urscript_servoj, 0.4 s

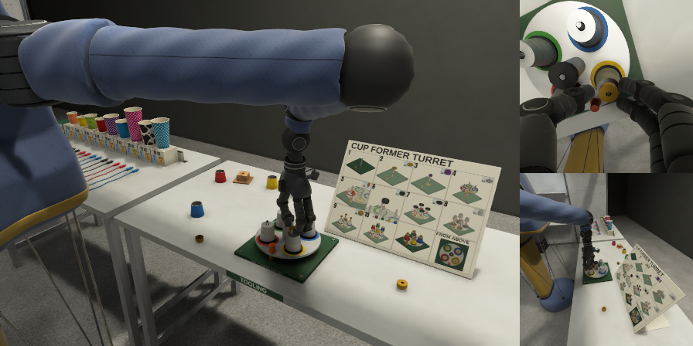R joints 95 71 -116 118 -71 -8 -110, 575 -483 126, 0 0 -100, -43 -90 0, 31, tips 0 -28 177, 15 25 178, -15 26 178. Torso joints 844. Base. Camera -248 -944 710, 75 53 -40, 57 -82 -2
servoj([1.6606, 1.2417, -2.0186, 2.0522, -1.2387, -0.1438, -1.9156])
rq_move(203)
set_thumb([0.000, -0.028, 0.177])
set_index([0.015, 0.025, 0.178])
set_middle([-0.015, 0.026, 0.178])
set_torso([0.844])
set_base([0.000, 0.000, 0.0000])

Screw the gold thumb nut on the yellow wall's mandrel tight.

servoj([1.7102, 1.2408, -2.0699, 2.0641, -1.2304, -0.1359, -2.6887])
set_index([0.015, 0.026, 0.178])
set_middle([-0.015, 0.025, 0.178])
set_torso([0.838])
set_base([0.000, 0.000, -0.0003])
